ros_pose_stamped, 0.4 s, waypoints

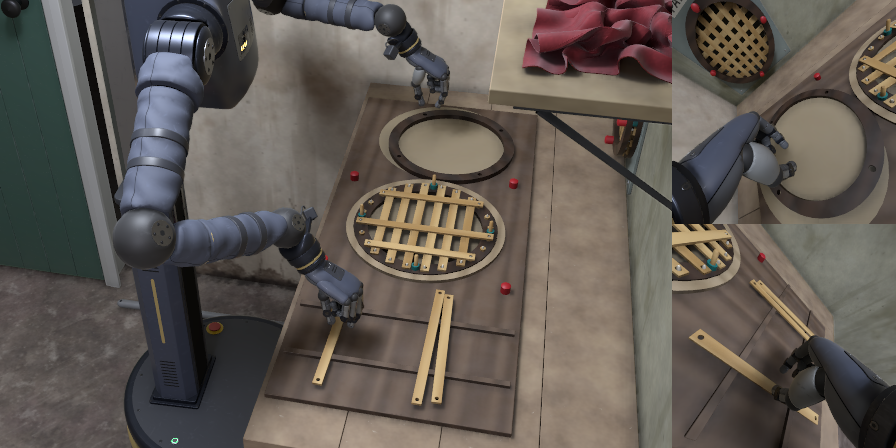R 356 -318 52, -1 -14 -99, 100 -8 0, 11, tips 15 29 124, 15 65 126, 6 43 74, -10 40 66, -22 39 60. L 468 362 124, 0 0 -100, -100 6 0, 12, tips 15 -28 124, 15 -66 126, 6 -44 74, -10 -40 66, -21 -39 60. Base. Camera 541 -1525 1285, -12 76 -63, 99 15 -1
right_pose: {position: {x: 0.3556, y: -0.3176, z: 0.0518}, orientation: {x: 0.734, y: 0.676, z: -0.051, w: 0.050}}
right_gripper: {position: 0.0108}
right_thumb: {thumb_x: 0.0146, thumb_y: 0.0286, thumb_z: 0.1245}
right_index: {index_x: 0.0148, index_y: 0.0651, index_z: 0.1260}
right_middle: {middle_x: 0.0064, middle_y: 0.0435, middle_z: 0.0743}
right_ring: {ring_x: -0.0096, ring_y: 0.0402, ring_z: 0.0657}
right_little: {little_x: -0.0216, little_y: 0.0391, little_z: 0.0596}
left_pose: {position: {x: 0.4679, y: 0.3623, z: 0.1244}, orientation: {x: -0.687, y: 0.727, z: 0.001, w: 0.001}}
left_gripper: {position: 0.0118}
left_thumb: {thumb_x: 0.0152, thumb_y: -0.0282, thumb_z: 0.1243}
left_index: {index_x: 0.0154, index_y: -0.0660, index_z: 0.1259}
left_middle: {middle_x: 0.0064, middle_y: -0.0439, middle_z: 0.0739}
left_ring: {ring_x: -0.0099, ring_y: -0.0405, ring_z: 0.0662}
left_little: {little_x: -0.0214, little_y: -0.0389, little_z: 0.0595}
base: {forward: 0.0000, left: 0.0000, turn_left: 0.000}

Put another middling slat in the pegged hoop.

right_pose: {position: {x: 0.3447, y: -0.3158, z: 0.0372}, orientation: {x: 0.738, y: 0.671, z: -0.050, w: 0.046}}
right_gripper: {position: 0.0110}
right_thumb: {thumb_x: 0.0145, thumb_y: 0.0287, thumb_z: 0.1245}
right_index: {index_x: 0.0150, index_y: 0.0641, index_z: 0.1258}
right_middle: {middle_x: 0.0063, middle_y: 0.0439, middle_z: 0.0736}
right_ring: {ring_x: -0.0097, ring_y: 0.0402, ring_z: 0.0658}
right_little: {little_x: -0.0214, little_y: 0.0393, little_z: 0.0589}
left_pose: {position: {x: 0.4678, y: 0.3624, z: 0.1245}, orientation: {x: -0.687, y: 0.727, z: 0.001, w: 0.001}}
left_gripper: {position: 0.0119}
left_thumb: {thumb_x: 0.0150, thumb_y: -0.0281, thumb_z: 0.1243}
left_index: {index_x: 0.0150, index_y: -0.0662, index_z: 0.1259}
left_middle: {middle_x: 0.0063, middle_y: -0.0441, middle_z: 0.0736}
left_ring: {ring_x: -0.0099, ring_y: -0.0405, ring_z: 0.0656}
left_little: {little_x: -0.0206, little_y: -0.0390, little_z: 0.0590}
base: {forward: -0.0001, left: 0.0000, turn_left: 0.000}
